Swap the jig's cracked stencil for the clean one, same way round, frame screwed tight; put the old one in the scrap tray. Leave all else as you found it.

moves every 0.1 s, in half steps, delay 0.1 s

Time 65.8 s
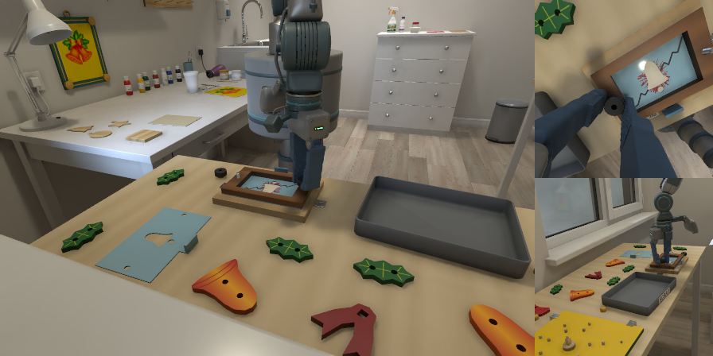C528 R516577387500600501465499594029e517433440

R492496498499434502500
R496496500497464501500
hold
R499496502500498500500
hold
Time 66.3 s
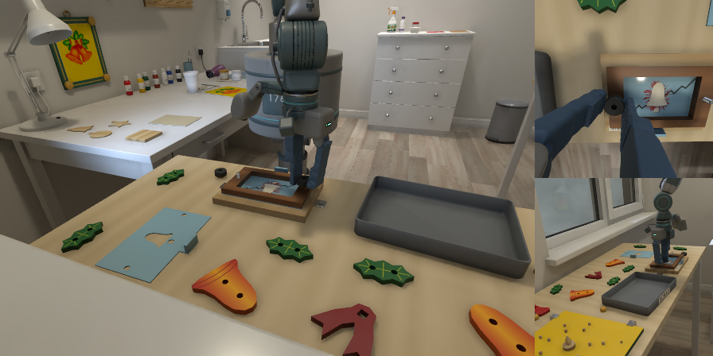C528 R515577386499600500423500564029e516433440

hold
R501488503
R499476502500502500500
R491466495500514500500
R483466485500532500500
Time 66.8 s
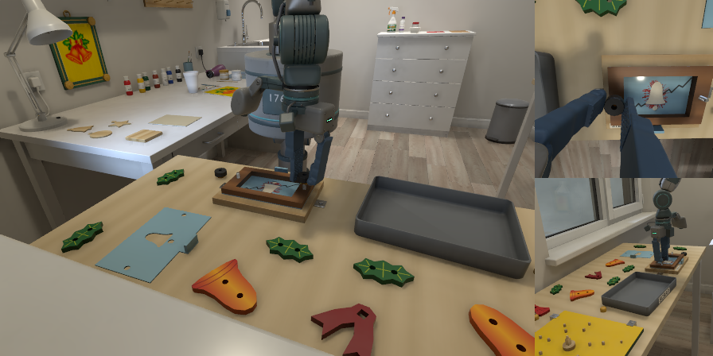C528 R515574386499600500424499565029e517431441

R471478474500556500500
R461490463500572500500
R457498459500582500500
R457498459498584499500
R457498459497584501500
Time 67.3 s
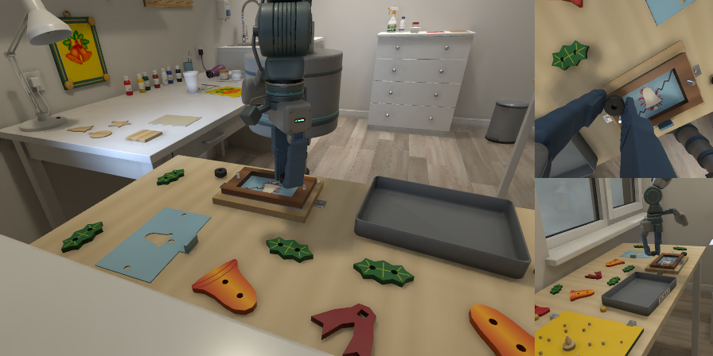C528 R506570377500600501473499596029e512433440

R457498459499584502500
R457498459499584502500
R457502459499580502500
R463524464497570501500
R474550473497556501500
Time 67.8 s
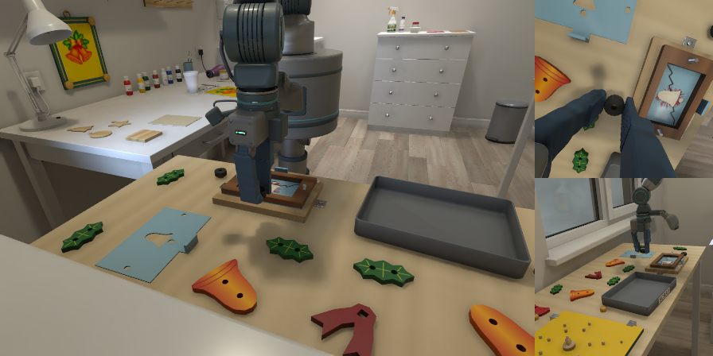C528 R496571367500600501539499592029e506442436

R485564486498532499500
R495558497
R499540502
R501522503
R501508503
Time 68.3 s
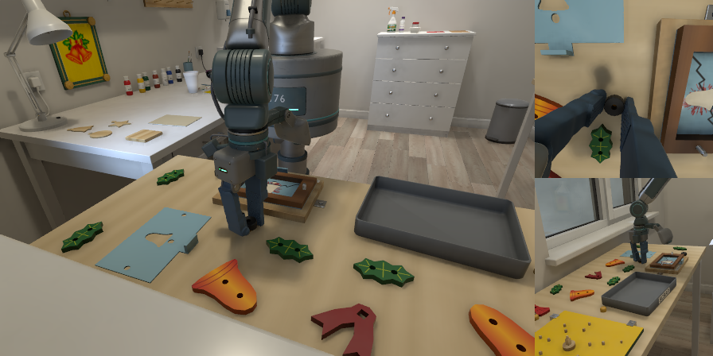C528 R493585363500600501562499579029e503455432

R501500503499500502510
hold
R501498503500500500500
hold
hold
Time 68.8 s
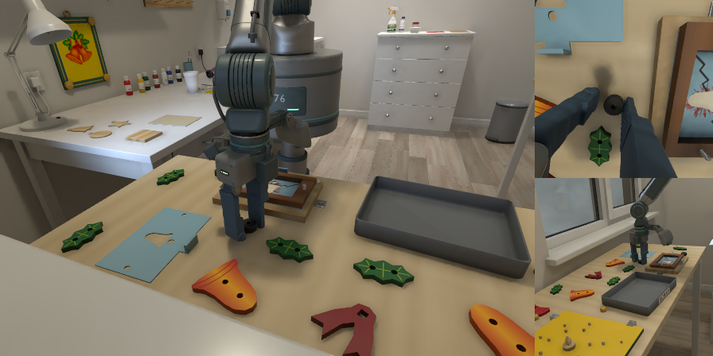C528 R493586363500600500562500579039e504455432

hold
R502486504
R504472505
R504448505500502500500
R506432506499508497500
R522434513487532490500
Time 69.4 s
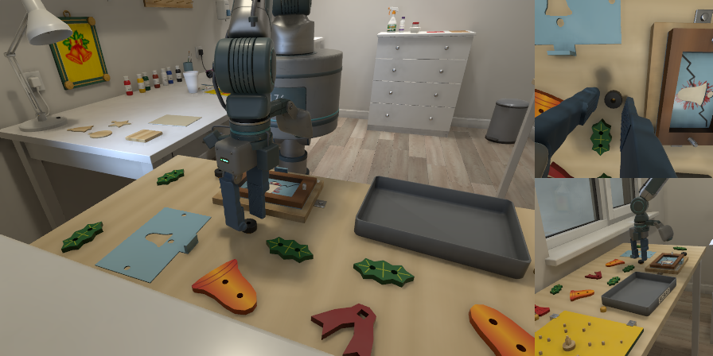C528 R493579363500600500563500578039e504451433

R541452524476556486500
R553474531470572485500
R556488531470578485500
R553496531470578487500
R552496530473574491497
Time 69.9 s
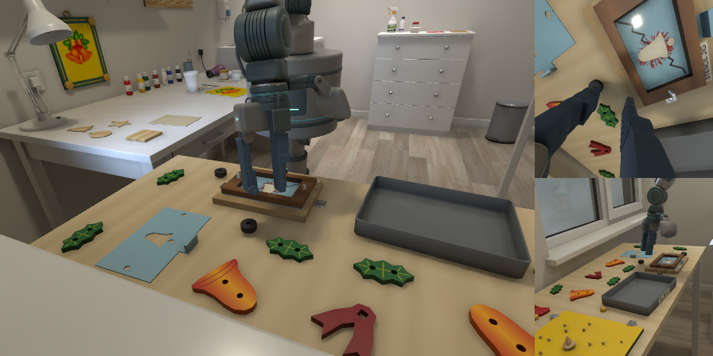C528 R504571370505597476595503532039e507432441

R544496528476562493500
R535496523480548495500
R530496520481540493500
R533496519478542494500
R538496522475544495500
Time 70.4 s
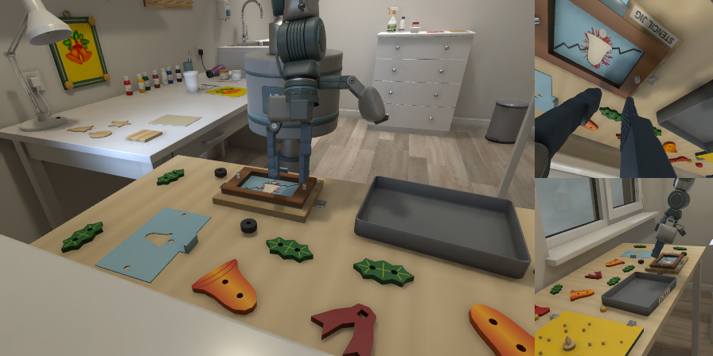C528 R514570376494590457598498482036e517426445

R532500521479536497500
R519504516485522498500
R505506507493510500500
R500502504497504501500
hold
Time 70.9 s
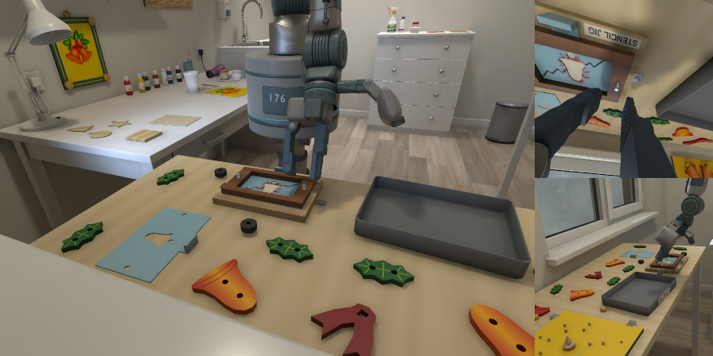C528 R519571380485584448591492460036e526427444

hold
R499498502
R499508502
R496518502
R495526504
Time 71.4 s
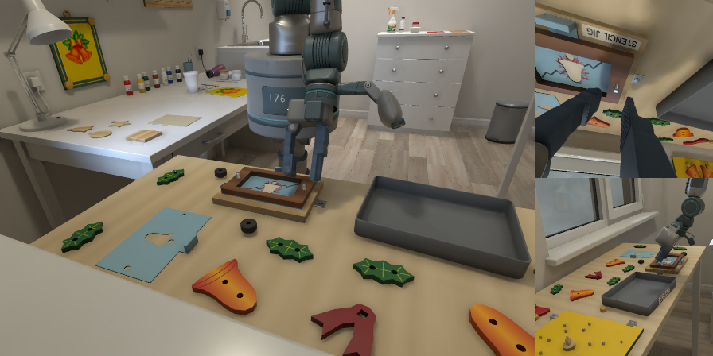C528 R520573380485584447591492460036e527427444

R495528504
R498524503
R497520505
R496510502
hold
